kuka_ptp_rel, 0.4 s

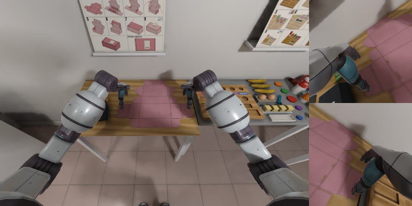R joints 34 30 -25 106 24 -87 30, 663 -216 80, -15 0 -99, 99 -1 -15, 110, tips 22 -7 153, 30 123 155, 6 124 154. L joints 34 30 -26 106 24 -87 30, 663 207 79, -15 0 -99, -99 0 15, 110, tips 22 7 153, 30 -123 155, 6 -124 154. Torso joints 547. Base. Head 0 52. Camera 133 0 719, 62 0 -79, 0 -100 0

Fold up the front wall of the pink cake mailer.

R: PTP_REL {A1 -1.55, A2 -0.35, A3 -0.48, A4 -1.71, A5 -1.35, A6 3.29, A7 -0.18}
R: GRIP(78.8)
R: SET_thumb({thumb_x 0.3, thumb_y 13.4, thumb_z 0.4})
R: SET_index({index_x -0.2, index_y -14.0, index_z 0.0})
R: SET_middle({middle_x 0.1, middle_y -14.5, middle_z 0.0})
L: PTP_REL {A1 -1.11, A2 -0.40, A3 -0.79, A4 -2.07, A5 -1.19, A6 2.22, A7 -0.34}
L: GRIP(78.7)
L: SET_thumb({thumb_x -0.7, thumb_y -13.4, thumb_z 0.5})
L: SET_index({index_x -0.1, index_y 14.0, index_z 0.0})
L: SET_middle({middle_x 0.1, middle_y 14.5, middle_z 0.0})
